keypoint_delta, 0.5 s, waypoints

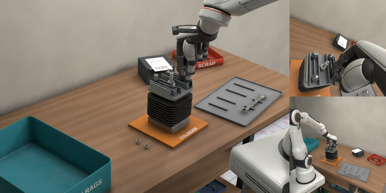R 152 698 1395, -1 100 0, -26 0 97, 3, tips 21 52 176, 34 76 178, 9 78 177, -14 57 91, -30 56 82. Base. Camera 904, 1 49 87, 100 -2 0

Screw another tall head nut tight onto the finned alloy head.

R497502501482499508517499493t501509497i499495498m499495498r499501492l501502493 B500500500
